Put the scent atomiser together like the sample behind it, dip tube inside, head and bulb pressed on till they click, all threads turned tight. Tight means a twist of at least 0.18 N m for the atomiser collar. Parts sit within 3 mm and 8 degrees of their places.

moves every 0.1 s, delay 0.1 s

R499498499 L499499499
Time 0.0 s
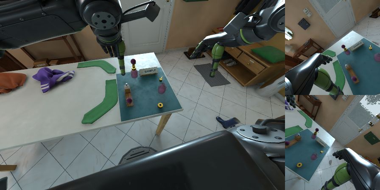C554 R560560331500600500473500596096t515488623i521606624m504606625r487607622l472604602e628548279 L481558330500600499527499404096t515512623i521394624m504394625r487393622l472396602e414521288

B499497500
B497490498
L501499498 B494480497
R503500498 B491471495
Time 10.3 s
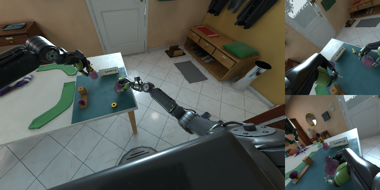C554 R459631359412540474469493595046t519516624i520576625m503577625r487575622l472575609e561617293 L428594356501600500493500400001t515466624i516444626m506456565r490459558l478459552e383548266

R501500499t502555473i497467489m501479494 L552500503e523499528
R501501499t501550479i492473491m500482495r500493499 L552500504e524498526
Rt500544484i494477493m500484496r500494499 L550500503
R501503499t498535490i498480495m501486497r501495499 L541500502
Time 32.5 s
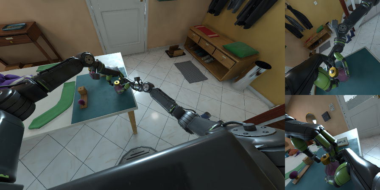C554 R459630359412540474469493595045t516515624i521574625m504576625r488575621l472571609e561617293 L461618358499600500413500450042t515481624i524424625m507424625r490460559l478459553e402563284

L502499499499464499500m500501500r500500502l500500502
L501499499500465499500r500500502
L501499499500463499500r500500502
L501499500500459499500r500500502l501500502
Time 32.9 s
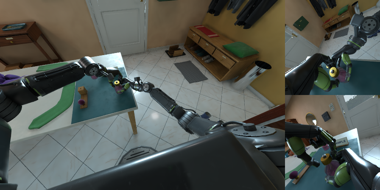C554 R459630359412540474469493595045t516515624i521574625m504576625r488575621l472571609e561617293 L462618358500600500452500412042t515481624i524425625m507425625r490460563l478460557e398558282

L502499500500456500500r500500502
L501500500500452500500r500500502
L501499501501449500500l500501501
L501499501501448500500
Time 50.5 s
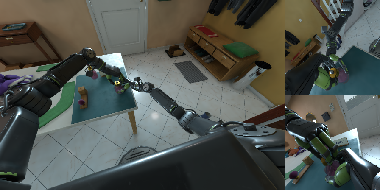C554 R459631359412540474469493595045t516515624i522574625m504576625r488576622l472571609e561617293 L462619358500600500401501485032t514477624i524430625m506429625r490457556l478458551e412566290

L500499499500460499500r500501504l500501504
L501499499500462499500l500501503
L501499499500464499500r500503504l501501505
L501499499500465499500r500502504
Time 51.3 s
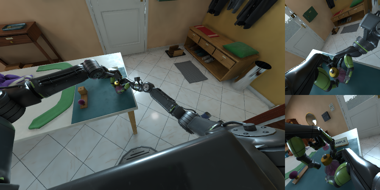C554 R459631359412540474469493595045t516515624i522574625m504576625r488576622l472571609e561616294 L462619358500600500473500404040t515481624i524426625m506425625r490460565l479461559e399561282

L501499501500453500500
L501499500500450500500
L501499500500449500500
L500500500500449500500e543506520
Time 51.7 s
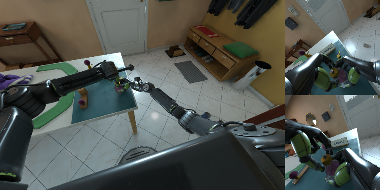C554 R459631359412540474469493595045t516515624i522574625m504576625r488576622l472571609e561616293 L462619359501600501544500410040t515481624i524426625m506425625r490460566l479461560e409565288

L500500500500449500500
L500499499500450500500
L501499498500456499500e543500512
L500500498500465499500e534491510
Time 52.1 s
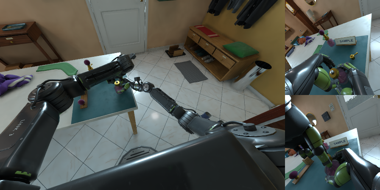C554 R459631359412540474469493595045t516515624i522574625m504576625r488576622l472571609e561616293 L462619359501600501593500464040t515481624i524426625m506425625r490460566l479461560e428568296

L499499498500481500500
hold
hold
L500499499499500500500m500501500
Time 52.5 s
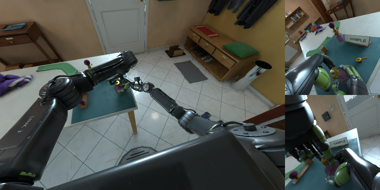C554 R459631359412540474469493595045t516515624i522574625m504576625r488576622l472571609e561616293 L462619358500600501599500488040t515481624i524426625m506425625r490460566l479461560e436565298

Lt500489501i500511501m500512500
hold
Lt500495500i500505500m500501499
Lt501496498m500502498r500500499l500500499
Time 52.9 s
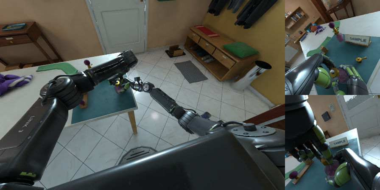C554 R459631359412540474469493595045t516515624i522574625m504576625r488576622l472571609e561616293 L462619359500600500599500488027t515475625i524433626m507433626r490460566l479461560e437565298

L500500499t501488496i499504498m499505497r500500497l500500497
hold
L499499499501506500500i499505498r500500497e493496500
L499499499500515500500t501488497i499507498m500508498r500500497l501499498e484490499
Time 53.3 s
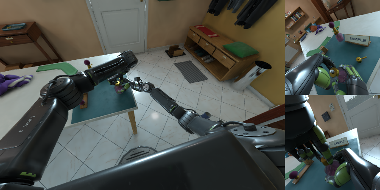C554 R459631359412540474469493595045t516515624i522574625m504576625r488576622l472571609e561616293 L462619358500600500599500487026t515473624i524432625m506432625r490460564l479461557e437565298

L498498500500526500500l501499498
L499499500500536500500r500500497l501499498
L499499499499543500500t500487497r500500497l500500498
L499499499499547501500
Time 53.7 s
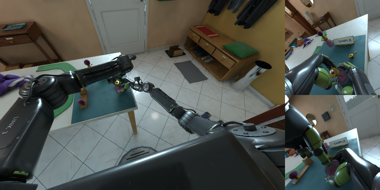C554 R459631359412540474469493595045t516515624i522574625m504576625r488576622l472571609e561616293 L462619359501600500583500445026t515473624i524433625m506433625r490460560l479460555e426562296

L499499499500549500500m500506499r500499497l500500498
L499499498500550500500t500485496i499507498m500507498l500499498
L499500498500550500500t500483495i499508498m500508497e465494480
L499500499500550500500t500481495i498510498m500509497r500499499l500499499
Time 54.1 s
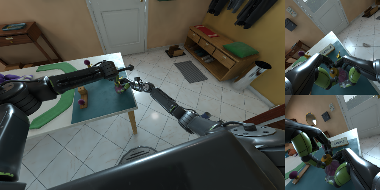C554 R459631359412540474469493595045t516515624i522574625m504576625r488576622l472571609e561616294 L462619359500600500523500403025t515473624i524432625m506433625r490459557l478459552e408560289

L499499499500546500500l500499499
L499499499500540500500r500498499
L499499500500536500500i499511497
L499499500500534500500
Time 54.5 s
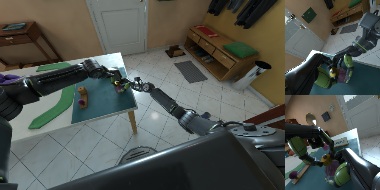C554 R459631359412540475469493595045t516515624i522574625m504576625r488576622l472571609e561617293 L462619358499600500457500410025t516472624i523432626m506433625r490458556l478458551e399558283

L500499500499533500500
L500499499499532500500
Rt502544485i498478494m501485496r500494499 L501499499500530500500t498483495
L501499498500527500500
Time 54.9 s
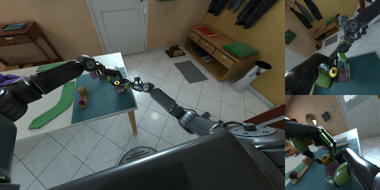C554 R459631359412540475469493595045t516515624i522574625m504576625r488575622l472571609e561617293 L462619359500600500420500440024t517472624i524431626m506434625r490457556l478458551e400561283

L501499498500523501500t496483495
L501499498500516501500
L501499498500508500500t494483495
R500499499500500500500t501543486m500487497 L500499499500499500500
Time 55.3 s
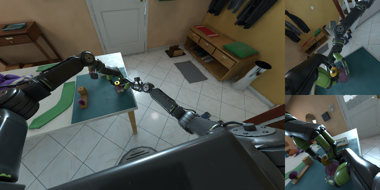C554 R459631359412540475470493595045t516514624i521574625m505575625r488575621l472571609e561617293 L462619359501600500406501465024t518472624i524431626m505435625r490457556l478458551e405564286

hold
Lt493483494
hold
hold
L500499499500506501500
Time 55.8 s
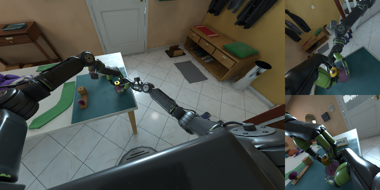C554 R459631359412540476470493595045t516515624i520574625m504575625r488575621l472571609e561617293 L462619359500600500407501463024t517472624i524432625m505435625r490457556l478458551e405564286

L501499499500511501500t492483494
L501499499500508501500
Rt500542487i500480495 Lt498484495m501506497
L500498497499501500500t504486497i499512497
